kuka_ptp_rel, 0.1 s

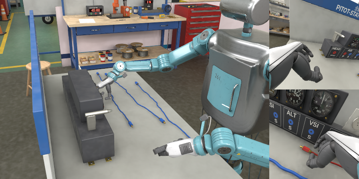R joints 40 40 -17 62 74 -49 -12, 619 -385 23, 15 40 -91, 99 1 17, 12, tips 17 27 106, 18 65 108, 6 43 74. L joints 21 36 -11 107 61 -51 46, 540 195 116, 15 -81 -57, -98 -18 0, 24, tips 16 -19 106, 17 -74 107, 6 -44 74. Torso joints 328. Base. Camera 908 838 710, -33 -84 -44, -93 36 2

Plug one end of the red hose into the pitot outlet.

R: PTP_REL {A1 0.61, A2 -0.45, A3 -0.22, A4 -0.77, A5 -0.18, A6 0.04, A7 -0.24}
R: GRIP(9.4)
R: SET_thumb({thumb_x -0.2, thumb_y -2.9, thumb_z 0.1})
L: GRIP(24.5)
